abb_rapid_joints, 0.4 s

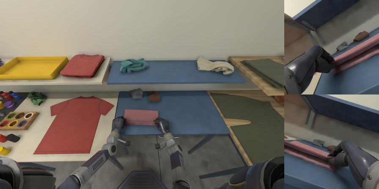R joints 63 -14 -44 64 119 -42 -123, 488 -101 836, 66 42 -63, 70 -4 71, 0, tips 14 40 125, 21 51 126, 6 51 126, -13 47 122, -28 49 110. L joints -84 -19 47 69 56 32 -26, 501 135 836, 69 -17 -70, -71 4 -71, 0, tips 15 -40 125, 22 -50 126, 5 -48 126, -13 -47 122, -28 -49 109. Torso joints 707. Base. Head 0 48. Camera 111 0 1567, 67 0 -75, 0 -100 0
T_ROB_R: MoveAbsJ [62.9,-14.4,-44.0,64.2,118.6,-42.2,-123.4], vmax, fine, tool0;
T_ROB_R: g_MoveTo 0.0;
T_ROB_R: Set_thumb [13.8,40.1,124.7];
T_ROB_R: Set_index [21.3,51.3,125.9];
T_ROB_R: Set_middle [5.6,51.3,125.5];
T_ROB_R: Set_ring [-12.6,46.7,121.8];
T_ROB_R: Set_little [-27.6,49.1,109.5];
T_ROB_L: MoveAbsJ [-83.9,-19.5,47.3,68.7,55.6,31.5,-26.0], vmax, fine, tool0;
T_ROB_L: g_MoveTo 0.0;
T_ROB_L: Set_thumb [14.9,-39.5,124.7];
T_ROB_L: Set_index [21.6,-50.1,125.5];
T_ROB_L: Set_middle [4.8,-47.9,125.6];
T_ROB_L: Set_ring [-12.5,-46.9,121.8];
T_ROB_L: Set_little [-27.9,-48.9,108.9];
Set_torso [707.3];
Set_base [0.0,0.0,0.0];
Set_head [-0.1,48.1];

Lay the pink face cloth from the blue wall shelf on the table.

T_ROB_R: MoveAbsJ [64.1,-14.2,-45.5,62.8,120.1,-41.9,-125.8], vmax, fine, tool0;
T_ROB_R: Set_thumb [20.3,80.5,101.6];
T_ROB_R: Set_index [18.6,26.8,114.1];
T_ROB_R: Set_middle [4.7,40.8,119.1];
T_ROB_R: Set_ring [-12.6,47.4,121.8];
T_ROB_R: Set_little [-27.5,49.0,109.5];
T_ROB_L: MoveAbsJ [-85.5,-18.9,48.6,66.8,54.3,32.3,-24.6], vmax, fine, tool0;
T_ROB_L: Set_thumb [20.8,-79.1,102.4];
T_ROB_L: Set_index [18.4,-27.4,113.7];
T_ROB_L: Set_middle [5.0,-36.1,118.9];
T_ROB_L: Set_ring [-12.5,-46.8,121.8];
T_ROB_L: Set_little [-27.8,-48.9,108.9];
Set_base [0.1,-0.1,0.0];
Set_head [-0.2,48.2];
